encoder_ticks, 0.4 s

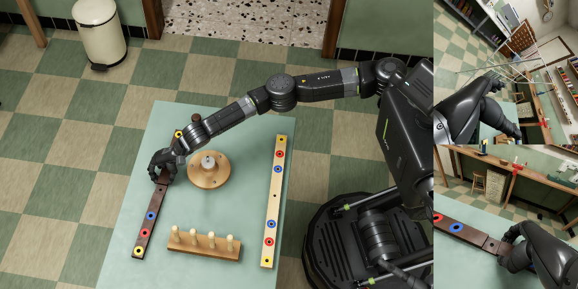R joints 88 11 -82 33 62 -46 59, 786 -140 18, 14 32 -94, 92 -39 0, 29, tips 14 24 124, 22 69 125, 4 69 125, -10 41 58, -21 40 53. L joints -1 61 79 142 77 -92 129, 330 420 377, 88 -46 -6, -42 -84 34, 96, tips 15 12 123, 21 -106 124, 4 -106 125, -13 -107 122, -28 -104 102. Torso joints 206. Base. Camera 686 693 1464, -6 -54 -84, -99 16 -4
3045,2175,1114,2420,2755,1523,2717,29,14,24,124,22,69,125,4,69,125,-10,41,58,-21,40,53,2036,2737,2950,3668,2920,1002,3518,96,15,12,123,21,-106,124,4,-106,125,-13,-107,122,-28,-104,102,206,0,0,2048

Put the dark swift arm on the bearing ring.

3075,2201,1131,2467,2760,1482,2710,15,20,68,104,20,44,117,5,48,116,-10,42,56,-21,41,51,2036,2736,2951,3668,2920,1001,3518,96,15,12,123,21,-106,124,4,-106,125,-13,-107,122,-28,-104,102,206,0,0,2048
